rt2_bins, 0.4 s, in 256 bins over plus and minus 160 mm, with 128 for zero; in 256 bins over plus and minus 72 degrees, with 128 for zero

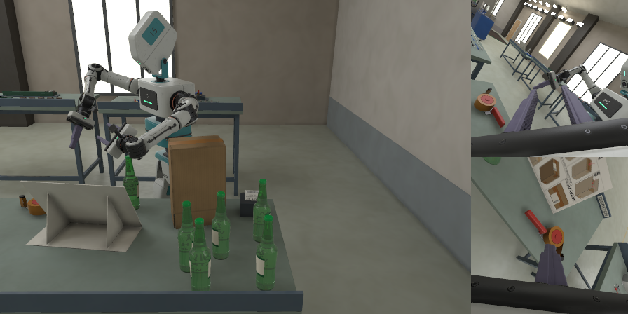R 530 -89 1007, 50 41 -76, 82 5 57, 0. L 503 363 1179, 7 -100 0, -70 -5 71, 52. Base. Camera 960 1798 1592, -58 -74 -34, -79 61 1

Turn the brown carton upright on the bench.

0 128 128 128 128 128 128 255 128 128 128 128 128 128 152 128 128 151
